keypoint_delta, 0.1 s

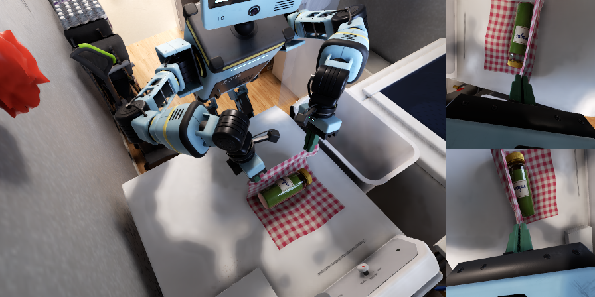R 55 633 293, 30 95 -9, 47 -23 -85, 2. L 221 632 385, -7 95 -31, -47 24 85, 2. Base. Camera 776, -5 85 52, 100 6 0

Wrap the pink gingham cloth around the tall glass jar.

R514512472517492468512490477 L516513471512494475515484470 B500500500
